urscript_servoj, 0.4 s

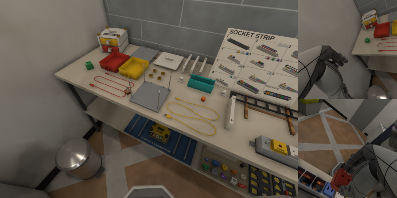R joints 28 131 -44 112 142 -101 -151, 244 -593 1061, 0 1 -100, -85 53 0, 34, tips 14 25 134, 26 75 135, 7 76 135, -11 47 60. L joints 90 127 -55 118 -75 84 -147, 365 446 1234, 0 0 -100, -97 -26 0, 104, tips 9 10 133, 25 -112 135, 7 -113 135, -11 -113 131. Torso joints 667. Base. Camera 130 -3 1363, 66 -2 -75, -3 -100 0
servoj([0.4832, 2.2892, -0.7735, 1.9594, 2.4843, -1.7617, -2.6380]) # right
rq_move(171) # right
set_thumb([0.014, 0.025, 0.134]) # right
set_index([0.026, 0.075, 0.135]) # right
set_middle([0.007, 0.076, 0.135]) # right
set_ring([-0.011, 0.047, 0.060]) # right
servoj([1.5663, 2.2112, -0.9554, 2.0591, -1.3059, 1.4705, -2.5593]) # left
rq_move(0) # left
set_thumb([0.009, 0.010, 0.133]) # left
set_index([0.025, -0.112, 0.135]) # left
set_middle([0.007, -0.113, 0.135]) # left
set_ring([-0.011, -0.113, 0.131]) # left
set_torso([0.667])
set_base([0.000, 0.000, 0.0000])

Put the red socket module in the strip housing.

servoj([0.4694, 2.2686, -0.9039, 1.9822, 2.3708, -1.6655, -2.7555]) # right
rq_move(207) # right
set_thumb([0.015, 0.052, 0.126]) # right
set_index([0.024, 0.063, 0.132]) # right
set_middle([0.006, 0.062, 0.130]) # right
set_ring([-0.011, 0.046, 0.061]) # right
servoj([1.5658, 2.2104, -0.9555, 2.0588, -1.3069, 1.4704, -2.5592]) # left
set_base([0.000, 0.000, -0.0001])
